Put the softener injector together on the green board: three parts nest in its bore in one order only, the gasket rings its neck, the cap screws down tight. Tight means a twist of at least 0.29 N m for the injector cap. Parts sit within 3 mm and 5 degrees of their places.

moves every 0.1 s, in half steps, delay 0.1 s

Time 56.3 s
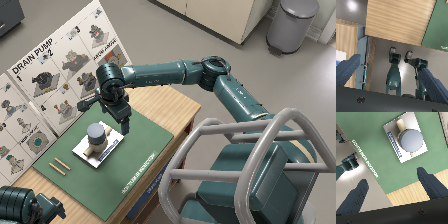C557 R477752402500600500435500576089e548713422 L444725311500600500560500580110e439681237

hold
hold
hold
hold
hold
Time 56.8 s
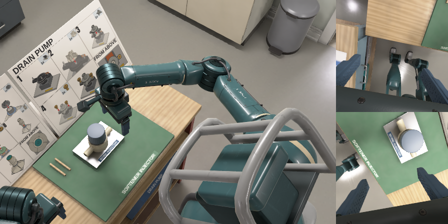C557 R477752402500600500435500576089e548713422 L444725311500600500560500580110e439681237

done
